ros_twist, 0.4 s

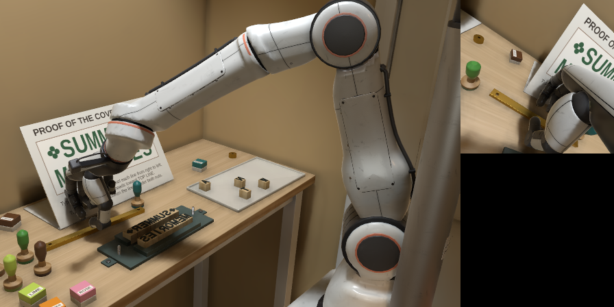R 610 226 24, 2 1 -100, 100 -4 2, 12, tips 24 42 155, 25 91 156, 9 62 105, -14 57 94, -30 56 85. Base. Camera -209 731 571, 60 -71 -37, -75 -66 5

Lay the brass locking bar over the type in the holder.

twist: {linear: {x: -0.001, y: -0.042, z: -0.018}, angular: {x: 0.02, y: -0.01, z: -0.02}}
gripper: {position: 0.008}
thumb: {thumb_x: 0.000, thumb_y: 0.009, thumb_z: -0.003}
index: {index_x: 0.000, index_y: -0.006, index_z: -0.004}
middle: {middle_x: 0.000, middle_y: 0.000, middle_z: -0.004}
ring: {ring_x: 0.000, ring_y: 0.000, ring_z: 0.000}
little: {little_x: 0.000, little_y: 0.000, little_z: 0.000}
cmd_vel: {linear: {x: 0.000, y: 0.000}, angular: {z: 0.000}}
